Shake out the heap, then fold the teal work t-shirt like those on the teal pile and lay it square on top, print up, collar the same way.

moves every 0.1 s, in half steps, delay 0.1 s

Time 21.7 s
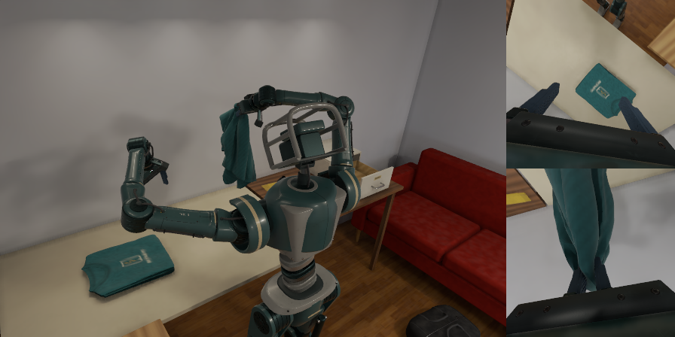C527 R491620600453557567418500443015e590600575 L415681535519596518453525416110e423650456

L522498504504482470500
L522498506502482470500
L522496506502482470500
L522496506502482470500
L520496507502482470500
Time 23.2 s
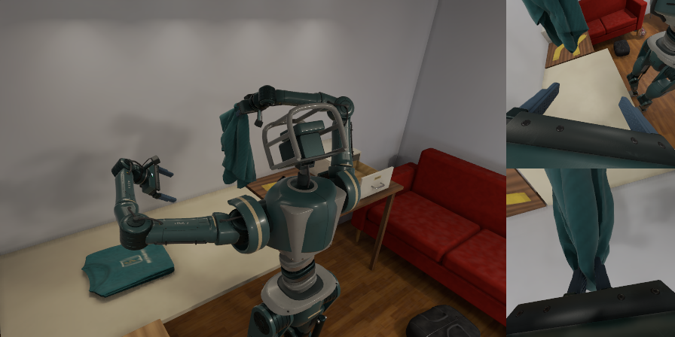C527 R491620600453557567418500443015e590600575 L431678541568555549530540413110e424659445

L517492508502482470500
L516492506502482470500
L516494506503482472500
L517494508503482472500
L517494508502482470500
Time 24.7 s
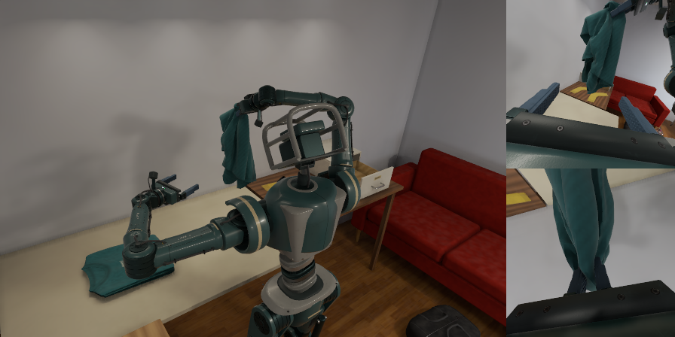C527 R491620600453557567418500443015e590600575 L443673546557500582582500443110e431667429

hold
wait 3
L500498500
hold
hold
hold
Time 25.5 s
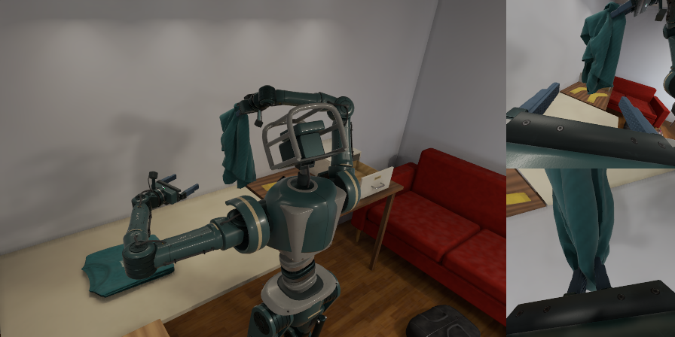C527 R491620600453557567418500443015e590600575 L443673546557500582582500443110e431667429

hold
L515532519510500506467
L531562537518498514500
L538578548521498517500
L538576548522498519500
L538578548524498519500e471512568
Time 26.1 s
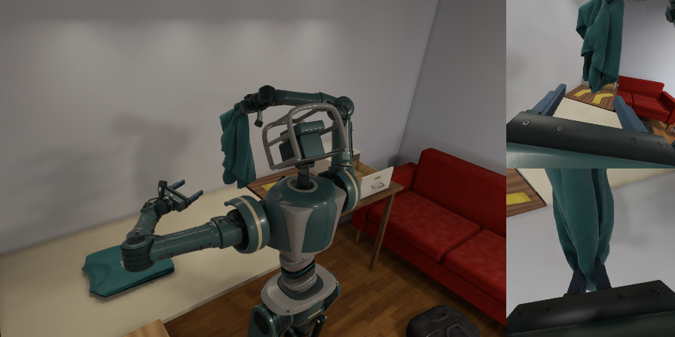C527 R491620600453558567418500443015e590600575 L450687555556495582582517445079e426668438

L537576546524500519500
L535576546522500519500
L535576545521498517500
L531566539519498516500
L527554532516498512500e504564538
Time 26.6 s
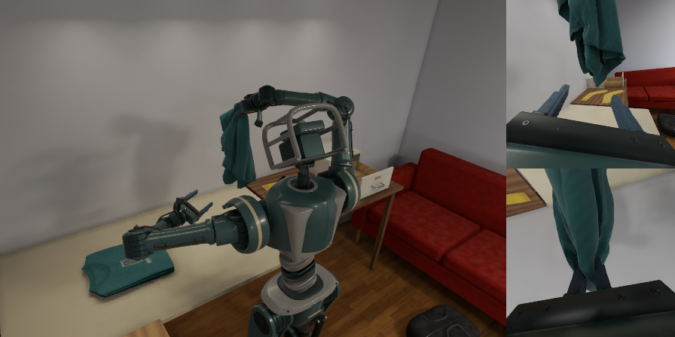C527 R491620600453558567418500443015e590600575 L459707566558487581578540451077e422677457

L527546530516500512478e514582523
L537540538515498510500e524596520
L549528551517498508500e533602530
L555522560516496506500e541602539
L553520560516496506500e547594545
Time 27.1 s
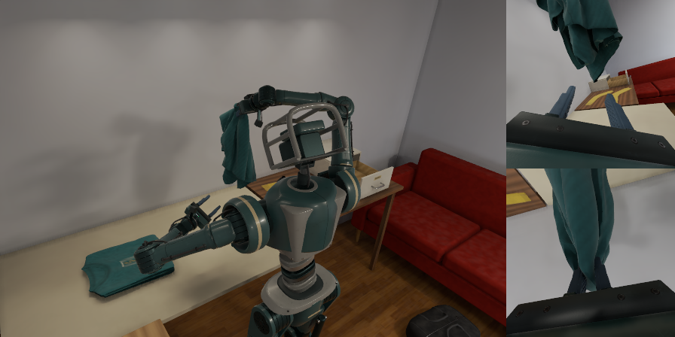C527 R491620600453558567418500443015e590600575 L470716578558480579574553459055e429702465

L555522560516496506500e553588550
L555522560516496506500e560582554
L557522559516496506500e567574557
L554520556516498506500e569564556
L537514538511498503500e547542537
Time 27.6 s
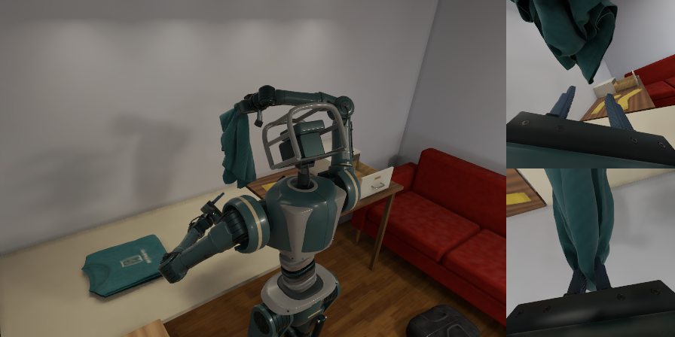C527 R491620600453557567418500443015e590600575 L485721594557471576572563470055e445722479

Le518516514
hold
hold
hold
hold
hold
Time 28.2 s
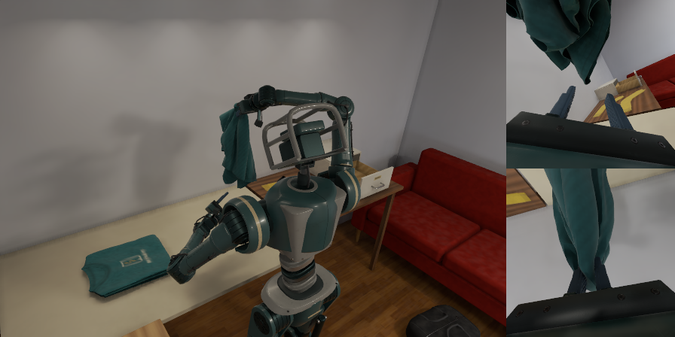C527 R491620600453557567418500443015e590600575 L487722596557470576572564472055e447724481

hold
hold
hold
hold
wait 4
L516490521500500500505e515508519
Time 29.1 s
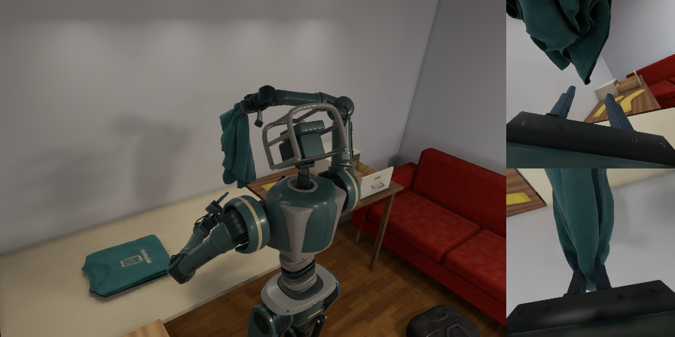C527 R491620600453557567418500443015e590600575 L487722596557470576572564472055e447724481

L532482541e531516537
L538478550e537518546
L536480550e537514546
L536480548e539512545
L536480548501500502500e542510547
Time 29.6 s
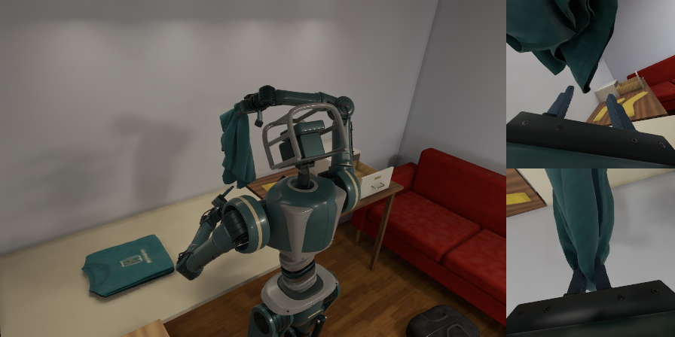C527 R491620600453557567418500443015e590600575 L495718607557469576572564472060e456728492

L536478548e538504548
L533480545e529496546
L520488528498500501500e514496527
L509496510e505498509
hold
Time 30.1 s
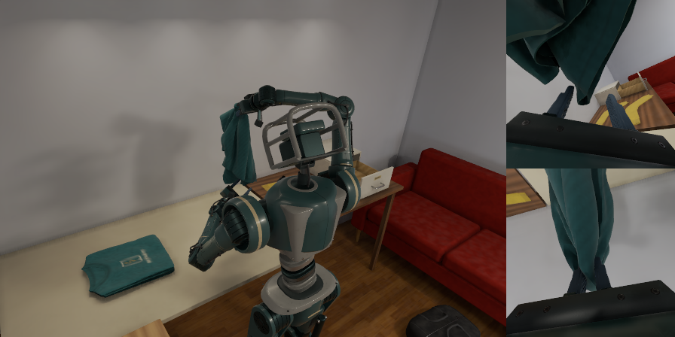C527 R491620601453557567418500443015e590600575 L502713617558470576571564471060e462728501

hold
hold
L500500500500500500460
L500500500500500500460
L500500500500500500460
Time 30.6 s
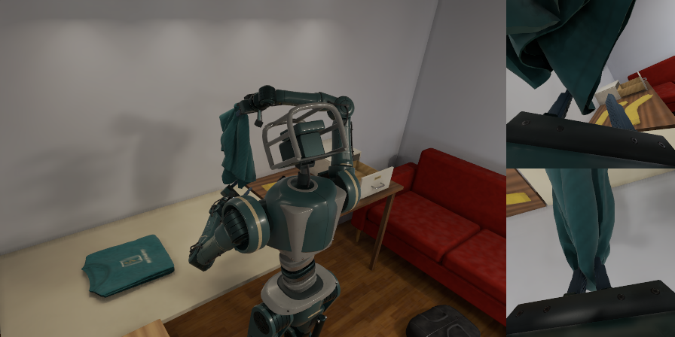C527 R491620600453557567418500443015e590600575 L502713617558470576571564471049e462728500

L500500500500500500460
L500500500500500500464
hold
hold
hold
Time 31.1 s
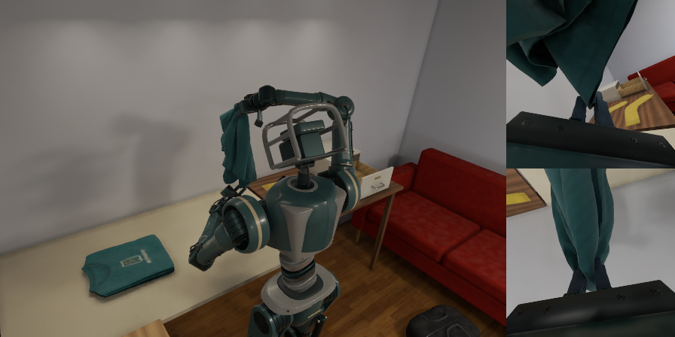C527 R491620600453557567418500443015e590600575 L502713617558470576571564471005e462728501

hold
hold
hold
hold
hold
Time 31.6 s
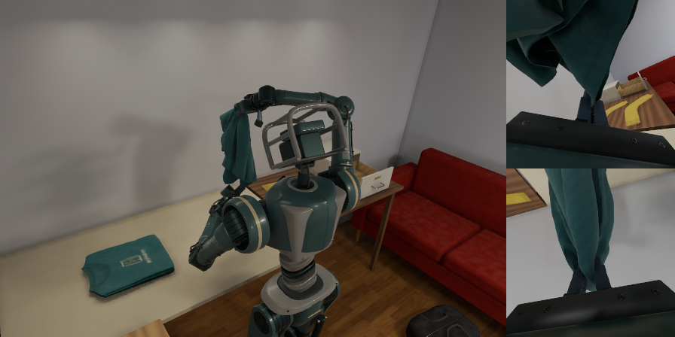C527 R491620600453557567418500443015e590600575 L502713617558470576571564471002e462728500

hold
hold
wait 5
R513504509 L478482481502496506500
R526510518500496500500 L457462462502492514500
R530514521 L446454452501492518500
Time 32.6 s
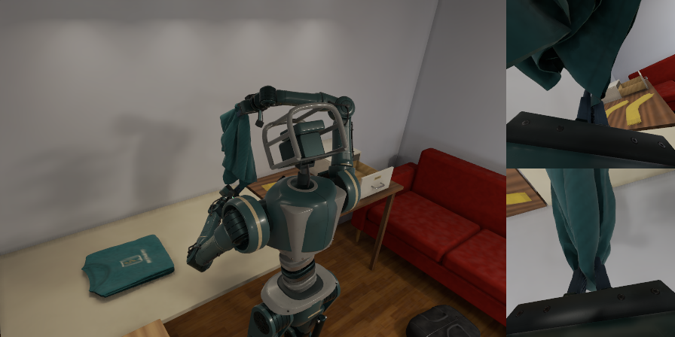C527 R493621602452557567419500442015e593601577 L498710613557473578569568474002e457727496

R530514521500496500500 L448454454502492516500
R530514521500496500500 L446456454502492516500
R530514521500496500500 L446454454502492516500
R530514521500496500500 L448454454502492516500
R530512521500494500500 L448454454502492516500
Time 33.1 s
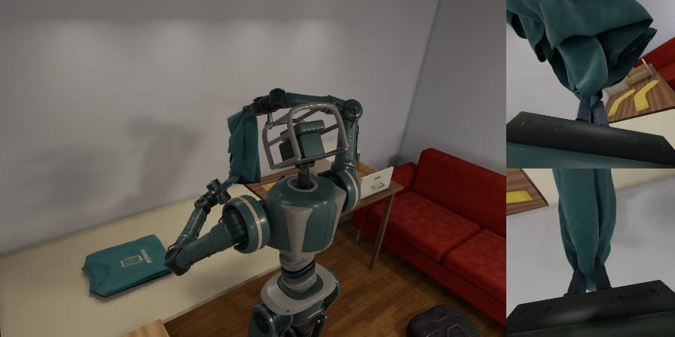C527 R501625608450558565421500439015e602606582 L484698601554480582559578480002e441717483

R530512521e540518510 L449454456503490518500e449446449
R530514521500496500500e538518509 L451452457503490518500e454442450
R525514516500496500500e531518508 L459440463505492519500e458440459
R520516511499496498500 L467426471508492523500e461436471
R519518509498496499500 L475420476511490524500e465430476
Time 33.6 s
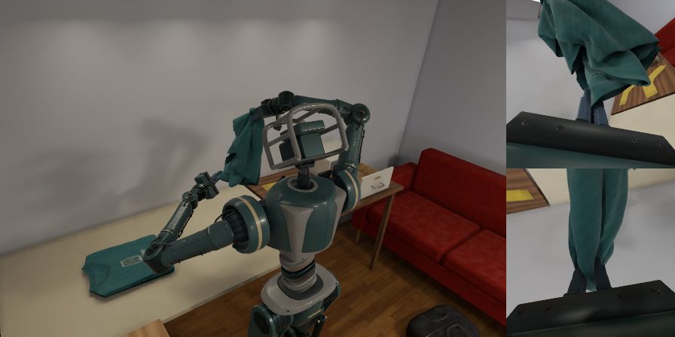C527 R508629612448558562423500436015e611610585 L472683591550486585546588487002e428702471

R519518507498496499500 L477420475510490522500e469426475
R519516507498496499500 L477420475510490522500
R519516507497496497500 L475418476511490524500
R519516507 L475418476511490524500
R519516507498498499500 L475420476510490522500
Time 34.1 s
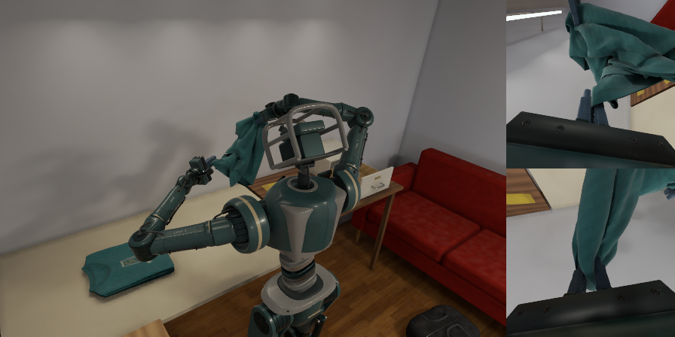C527 R513633614447560559426500433015e616615587 L465662584544488589527596499002e422682464

R519518507497496497500 L476420473508490523500
R519518507497496497500 L475418476509490525500
R519518507498496499500 L475418476511490524500
R519516507498496499500 L475420476510490522500
R519516509497496497500 L474418474510490522500
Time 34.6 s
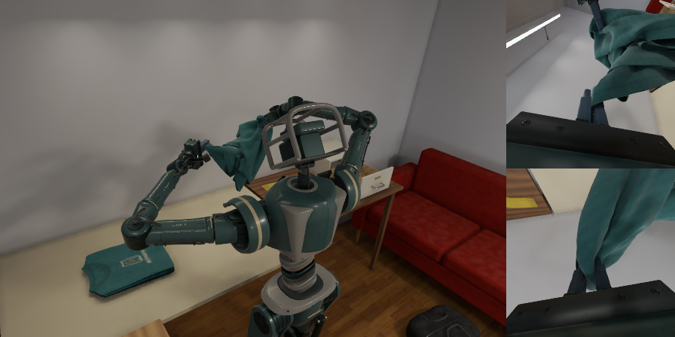C527 R518638616446563556428499431015e621619589 L459640578539489592506599509002e421665457

R517516508 L477418477509490525500e507448480
R513510503499496496500 L498420492507490527500
R510504499499496496500 L519420507504492530500
R510500499497496497500 L529420515502492531500
R508500500 L529420515502492531500
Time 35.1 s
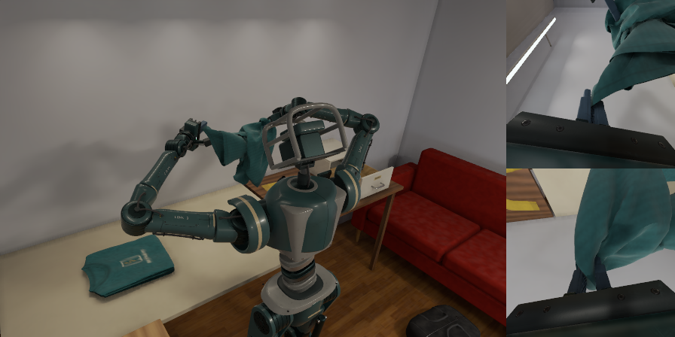C527 R521640617446566553430500429015e624622590 L459619577534494594480597514002e423648457

R508500498499496498500 L529418515504492532500
R507500496499496496500 L529420515504492532500
R507500496497496497500 L529420515504492532500
R508500498497496497500 L529420515504492530500
R508502498 L529420515502492531500e530438533
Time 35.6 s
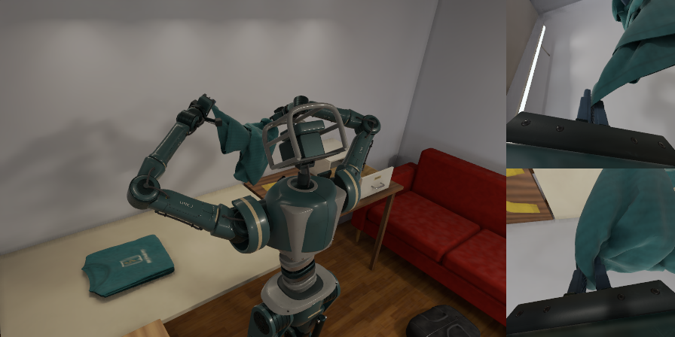C527 R523640616446568550432500426015e625623590 L466598582528500596452586514002e428632466

R508502498499496498500 L529420515502492531500e534438532
R508500498497496497500 L528420513504492532500e536444534
R508500498497496497500 L528420513504492532500e538448535
R506502498499496496500 L527418516504492530500e543446538
R506502498499496496500 L525424514503494528500e543452536
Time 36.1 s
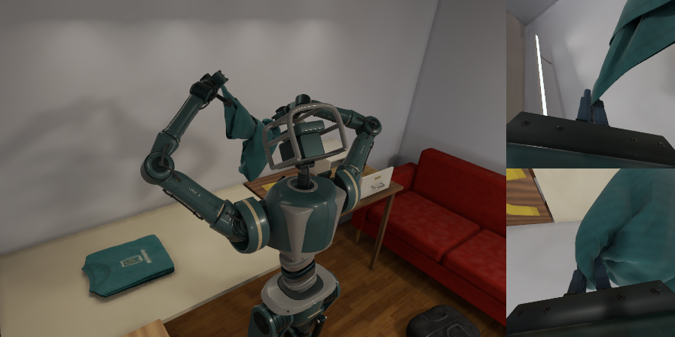C527 R525640616446570547435500424015e627625590 L474577586520504598428569512002e438617476

R506502498 L517452508503496518500
hold
L497496497
hold
R501502502 L497498497500500500500
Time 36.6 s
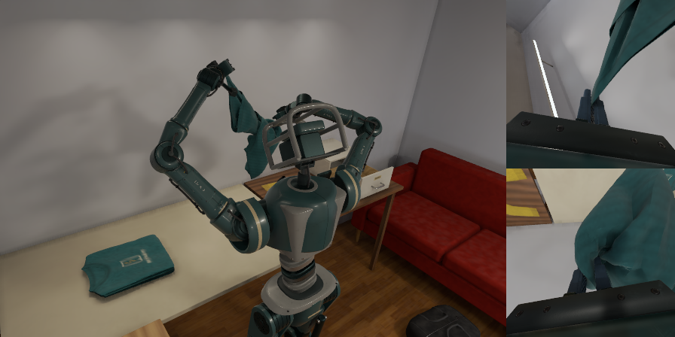C527 R525640616446570545435499424015e627625590 L476571588518505598423563511002e442613479

R502500499500500500500
hold
R500500500 L498500499
hold
hold
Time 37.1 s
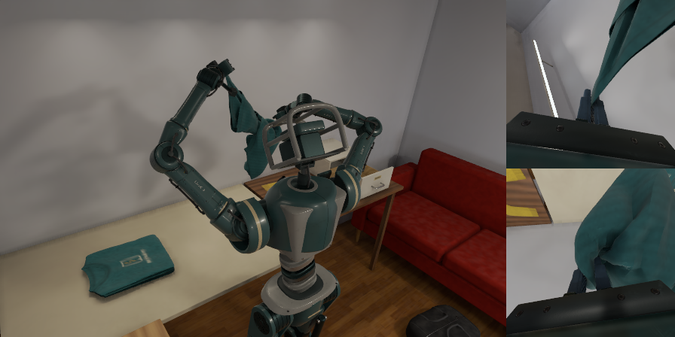C527 R525640615445570545435498424015e627625590 L476571587518505598423562511002e441613479

hold
R501504502501500498540
R500502500501500498540
R500502500502500499540
R500500500500500500540
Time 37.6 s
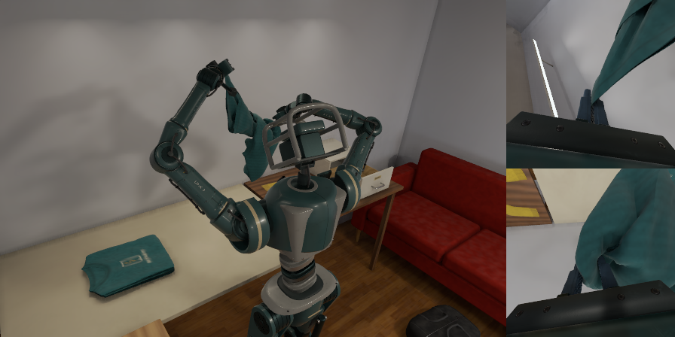C527 R525641616445570546435499424037e627625590 L476571587518505598423562511002e441613479

R502498499500500500540
R500498500500500500540
R500500500500500500533
R500500500
hold
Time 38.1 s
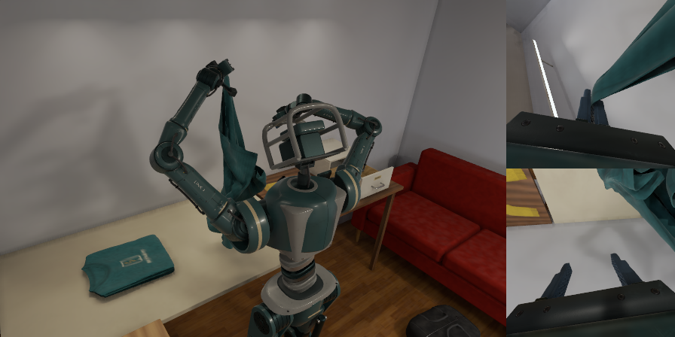C527 R526640616446571545435499424082e627625590 L476571587518505598423562511002e441613479

hold
hold
hold
hold
hold
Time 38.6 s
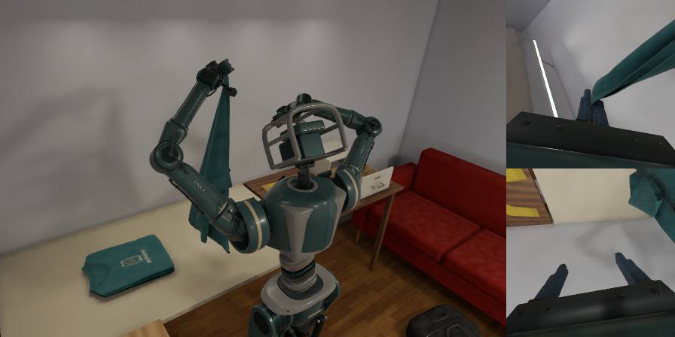C527 R526640616446571545435499424088e627625590 L476571587518505598423562511002e441613479

R502498499502500499500
hold
hold
hold
hold
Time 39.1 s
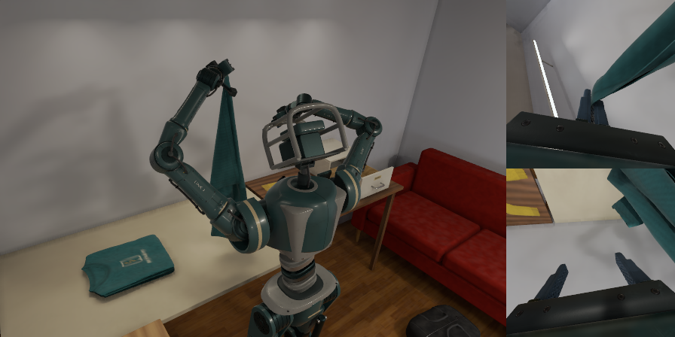C527 R526640616446570546435500424088e627625590 L476571587518505598423562511002e441613479

hold
hold
hold
hold
hold
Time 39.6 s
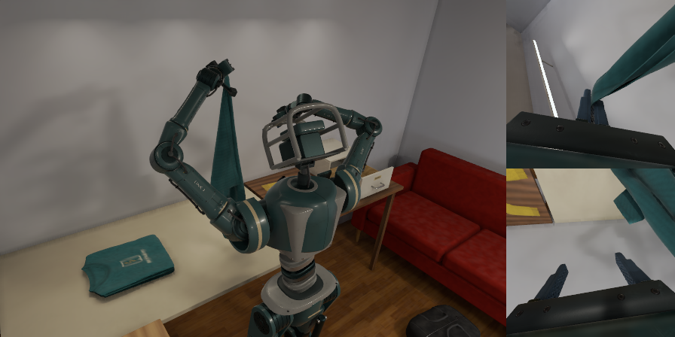C527 R526640616446570546435500424088e627625590 L476571587518505598423562511002e441613479

hold
hold
hold
hold
hold
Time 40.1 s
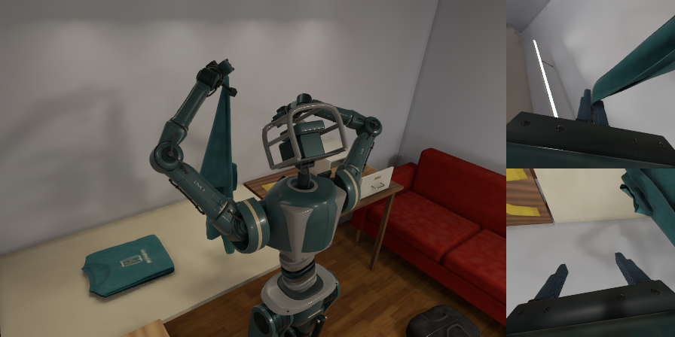C527 R526640616446570546435500424088e627625590 L476571587518505598423562511002e441613479

hold
hold
hold
hold
hold
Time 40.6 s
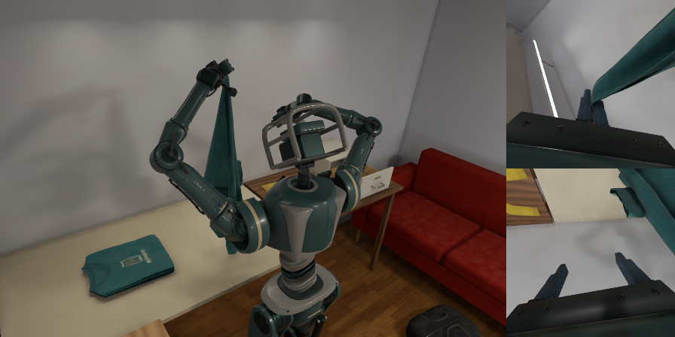C527 R526640616446570546435500424088e627625590 L476571587518505598423562511002e441613479

hold
hold
hold
hold
hold
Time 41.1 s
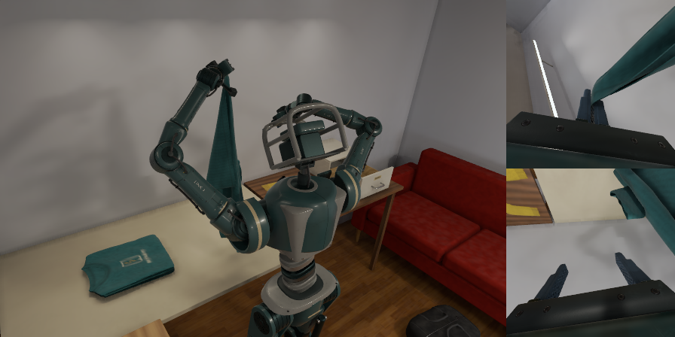C527 R526640616446570546435500424088e627625590 L476571587518505598423562511002e441613479

hold
hold
hold
hold
hold
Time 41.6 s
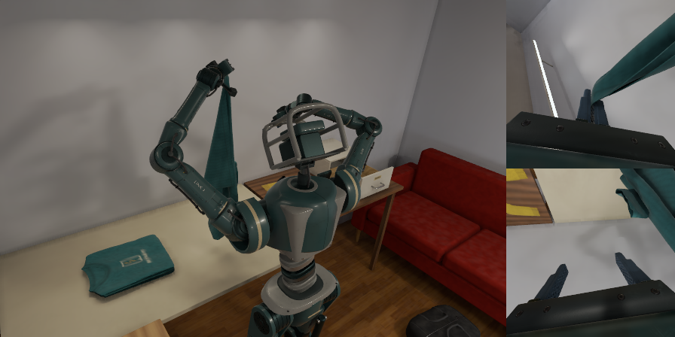C527 R526640616446570546435500424088e627625590 L476571587518505598423562511002e441613479

R505508497488504501478
R511514495474510505500
R514514496469512508500
R511514495469512508500
R511514495469512506500
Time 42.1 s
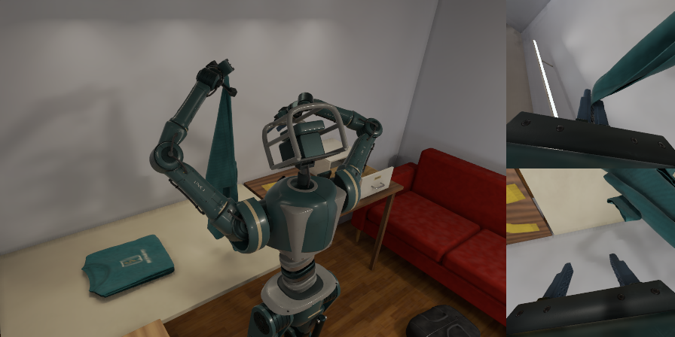C527 R528643615445576535430482431066e629627591 L476571587518505598423562511002e441613479

R511512495469512506500
R511510495469512506500
R511512495469512506500
R511512495469512506500
R511512495469512508500e512512499
